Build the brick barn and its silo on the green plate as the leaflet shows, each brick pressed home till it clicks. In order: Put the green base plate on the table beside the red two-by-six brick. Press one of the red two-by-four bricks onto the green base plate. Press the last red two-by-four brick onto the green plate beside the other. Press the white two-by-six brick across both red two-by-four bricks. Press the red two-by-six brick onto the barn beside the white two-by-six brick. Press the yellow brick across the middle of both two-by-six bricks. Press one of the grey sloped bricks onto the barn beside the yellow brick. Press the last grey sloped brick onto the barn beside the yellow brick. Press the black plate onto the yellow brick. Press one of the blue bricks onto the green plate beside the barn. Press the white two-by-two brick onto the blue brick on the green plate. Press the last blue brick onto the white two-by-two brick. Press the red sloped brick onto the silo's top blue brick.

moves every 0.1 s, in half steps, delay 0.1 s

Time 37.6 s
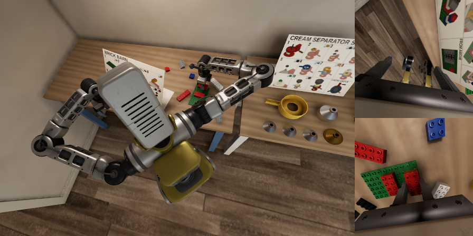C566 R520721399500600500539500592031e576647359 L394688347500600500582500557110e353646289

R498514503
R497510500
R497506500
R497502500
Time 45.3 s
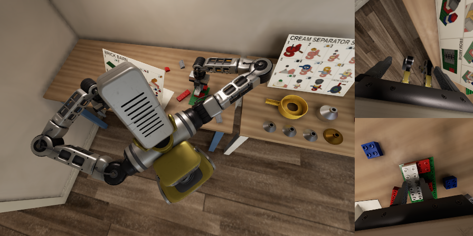C566 R513718394500600500592500462031e574643362 L394688347500600500582500557110e353646289

R504502498
R504504501
R503510502
R500518503
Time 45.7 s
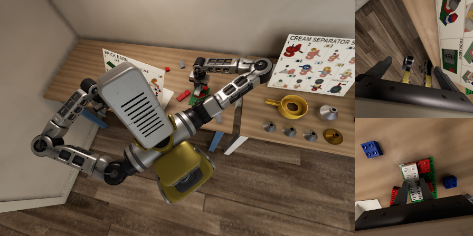C566 R513718394500600500592501462031e574642361 L393688347500600500582500557110e353646289

R499524502
R500528503
hold
R502524501
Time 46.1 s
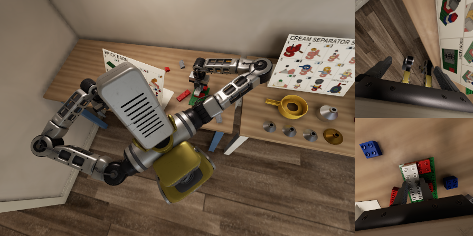C566 R513719394500600501592500462031e574643362 L394688347500600500582500557110e353646289

hold
hold
R499512502
R500504500497500500515
R500502500
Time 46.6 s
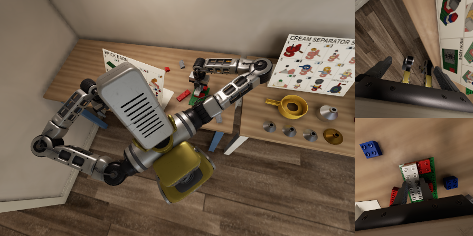C566 R513719394500600501592500462031e574642362 L394689347500600500582500557110e353646289

hold
R500498500
R500496500
R499484502
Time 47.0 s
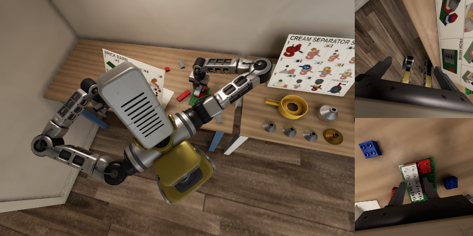C566 R513719394500600500592500462046e574643362 L394688347500600500582500557110e353646289

R497470500
R485462497500490500500
R468464490500474500521
R454476485500452500500
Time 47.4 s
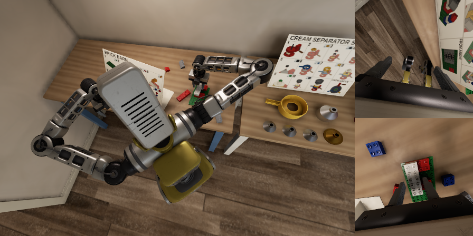C566 R511714394500600500593500464046e574642361 L394688347500600500582500557110e353646289

R448488483500436500539
R453496487500442500500
R465502490500456500500e471650555
R474502492500464500500e460632543
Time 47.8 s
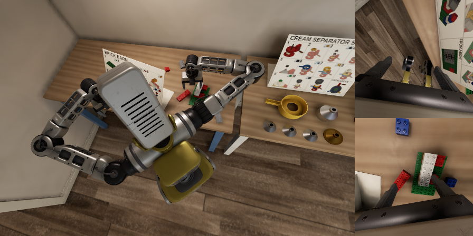C566 R501710391500600500600500503089e571660372 L394688347500600500582500557110e353646289

R471500492500462500521e455592537
R464504489500450500500e454558534
R452510486500436500500e451528539
R456518486500442500500e459512530
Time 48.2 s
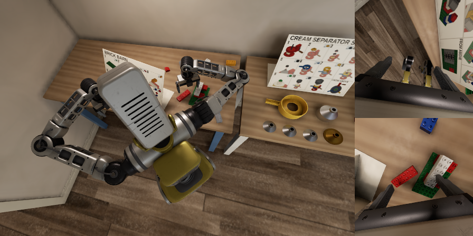C566 R495710389500600500594500534110e562681380 L394688347500600500582500557110e353646289

R470522491500460500500e479504517
R485518494500478500500e493498507
R494508498
hold
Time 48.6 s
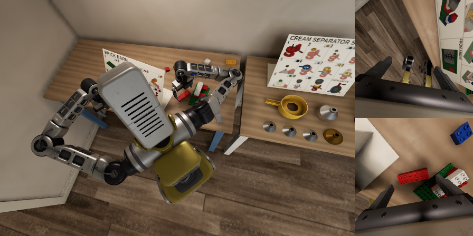C566 R488714387500600500578500562110e556683385 L394688347500600500582500557110e353646289

hold
R500522500e509494494
R501542498e514490490
R501546498e514494490
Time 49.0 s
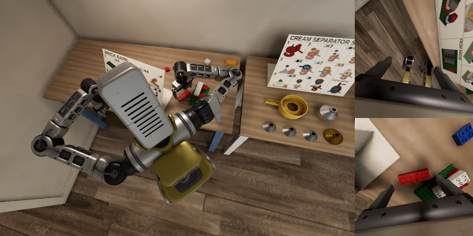C566 R488716387500600500578500562110e557682385 L394688347500600500582500557110e353646289

R500538500
R500528500
R500518500
R500508500
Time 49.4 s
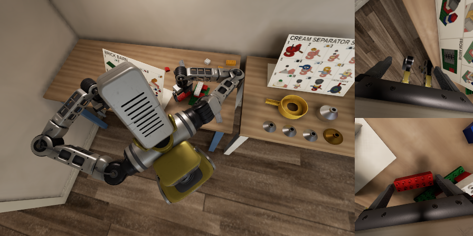C566 R488725386500600500578500562110e559682383 L394688347500600500582500557110e353646289

hold
hold
R500500500500500500460
R500500500500500500460
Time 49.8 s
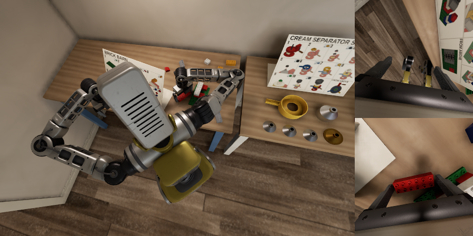C566 R488726386500600500578500562110e559682383 L394688347500600500582500557110e353646289

R500502500500500500460
R500502500500500500490
R500502500500500500490
R500502500500500500490
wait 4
R500484500
R500464500
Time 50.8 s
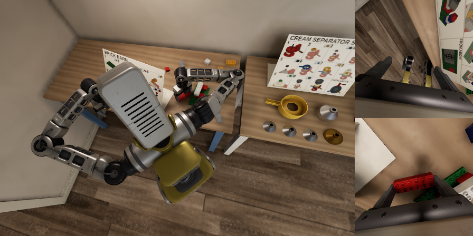C566 R488725386500600500578500562095e559682383 L394688347500600500582500557110e353646289

R504440501500498500500
R515426503500494500500
R544434507500484500500
R575452508498474499500
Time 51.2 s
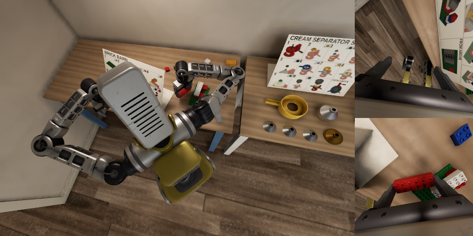C566 R490712387500600501576500565095e559679384 L393688347500600500582500557110e353646289

R591474510498466499500
R594488512500460500500e576378385
R592502511500458500500e556398383
R585512511500460500500e534426399
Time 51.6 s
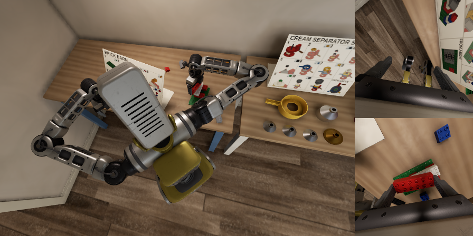C566 R509707389500600500557500582095e575657366 L394688347500600500582500557110e353646289

R563520508500468500500
R537524506500478500500
R516518502
hold
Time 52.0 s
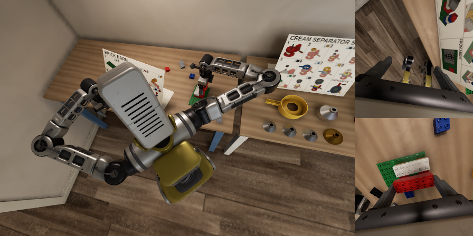C566 R521712391500600500539500592095e580646350 L394688347500600500582500557110e353646289

R500500500
hold
hold
hold
R500514500500498500500
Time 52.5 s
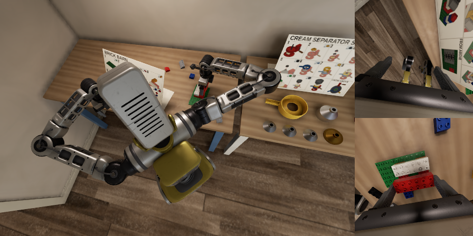C566 R521712391500600500539500592095e580646350 L394688347500600500582500557110e353646289

R500526500501498498500
R497526500
R496522502
R496516502
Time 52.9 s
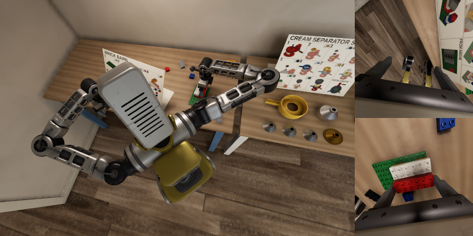C566 R521717391501600500538500593095e579646352 L394688347500600500582500557110e353646289

R499510502
R500504503
R499502504
R497502500
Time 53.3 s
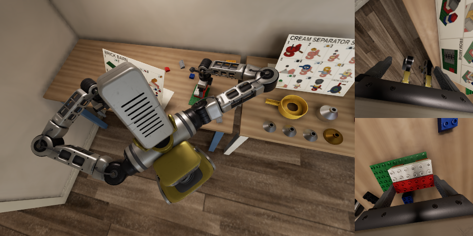C566 R520718391501600500538500593095e579647353 L394688347500600500582500557110e353646289

R498502496
R499510494
R501518498
R503522500
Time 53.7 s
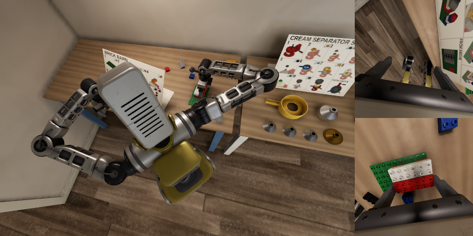C566 R520719391500600501538499593095e579647353 L394688347500600500582500557110e353646289

R503526500
hold
R501522498
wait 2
R503512500
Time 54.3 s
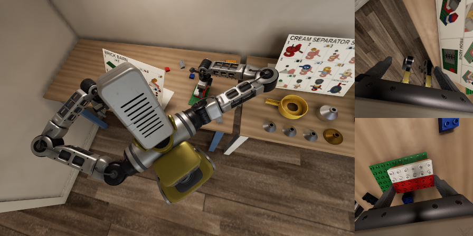C566 R520719391500600501538499593095e579647353 L393688347500600500582500557110e353646289

R503504500498500499515
R503502500
hold
R500498497500500500500
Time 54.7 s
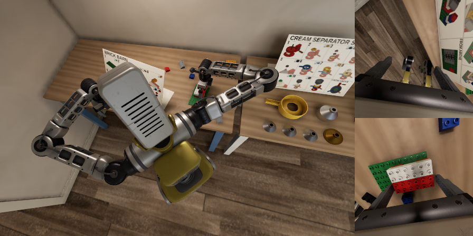C566 R520720391500600500538500593110e579647353 L394688347500600500582500557110e353646289

R498496499
R500480500
R504462505
R520450524500498500500
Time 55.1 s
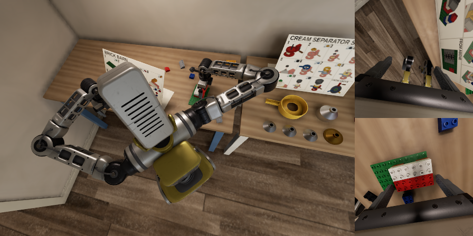C566 R520717391500600500538500593110e579646353 L394688347500600500582500557110e353646289

R538446544500494500482
R554458562500492500500
R566472573500490500465
R571486579500488500500e501516513
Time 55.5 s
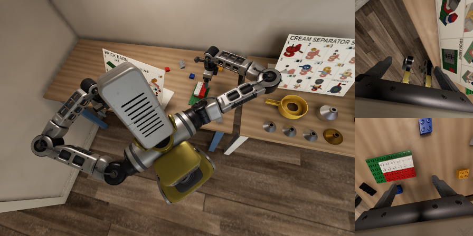C566 R529707401500600500534500594078e580645350 L394688347500600500582500557110e353646289

R572492582500486500482
R572496582501486498500
R572500582501488498500
R572502582501488498500
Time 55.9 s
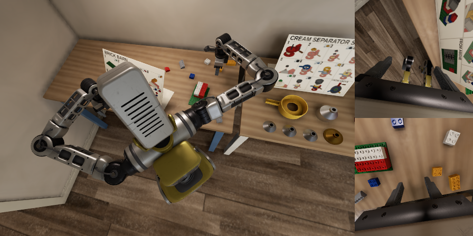C566 R545705418500600500524500597055e579648354 L394688347500600500582500557110e353646289

R572506582501486498500
R572510582501486498500
R569514583501488498500
R565524578501488498500
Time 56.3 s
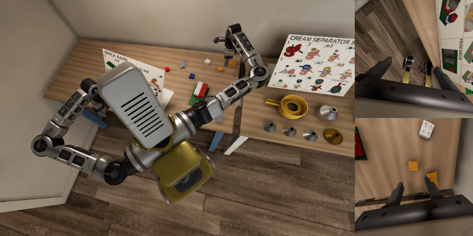C566 R560706436500600500515500599055e576655364 L394688347500600500582500557110e353646289

R558532567501488498500
R539538545501490498500
R522536525501494498500
R509520511
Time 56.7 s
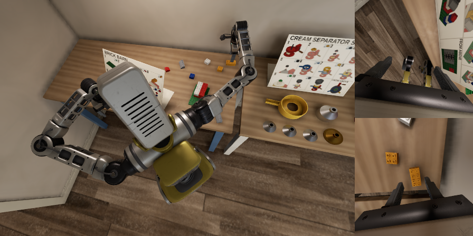C566 R571713448500600500507501600055e568668376 L394688347500600500582500557110e353646289

R501508506
hold
R500500500500500500500
hold
R500502500500502500500
R501520498500510500500
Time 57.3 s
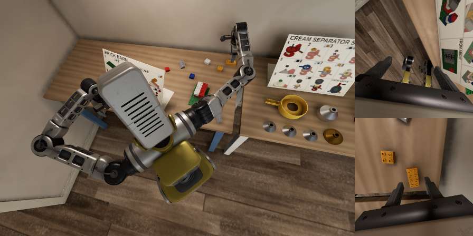C566 R571715449500600500507500600055e567669377 L394688347500600500582500557110e353646289

R503538495500516500500
R503544495500512500500
R501538498
R499528502
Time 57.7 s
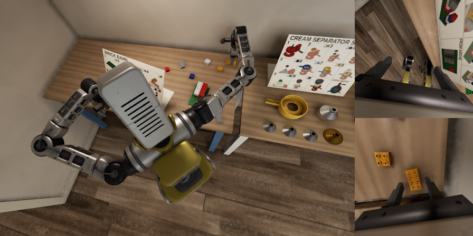C566 R572721448500600500515500599055e568669376 L394688347500600500582500557110e353646289

R500518500
R500508500
R500502500
hold
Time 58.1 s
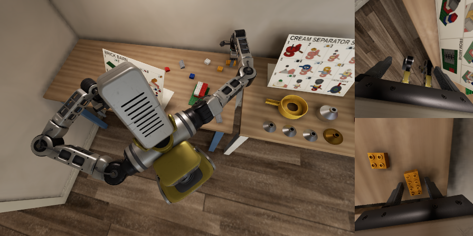C566 R572725448500600500515500599055e568669376 L394688347500600500582500557110e353646289

R500500500500500500460
R500502500500500500460
R500502500500500500465
hold
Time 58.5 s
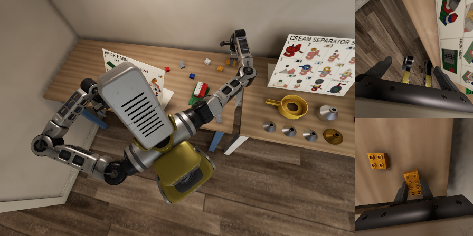C566 R572725448500600500515500599031e568669376 L394688347500600500582500557110e353646289

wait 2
R500484500
R498464499
R490440490500502500500
R479426478500504500500
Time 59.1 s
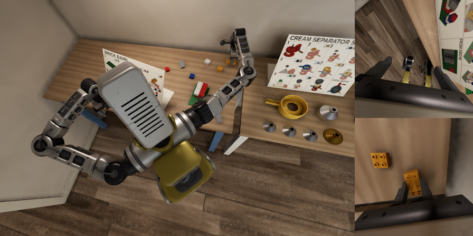C566 R571722448500600500515500599031e568669376 L394688347500600500582500557110e353646289

R462428461500506500500
R446442445500508500500
R436458435500508500500e528448449
R430470429499508502500
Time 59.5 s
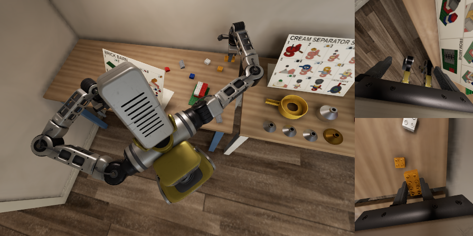C566 R564708440501600501519499598031e573659369 L394688347500600500582500557110e353646289

R427480427498508503500
R428486425499508502500
R427492427499508502500
R427496427499510502500
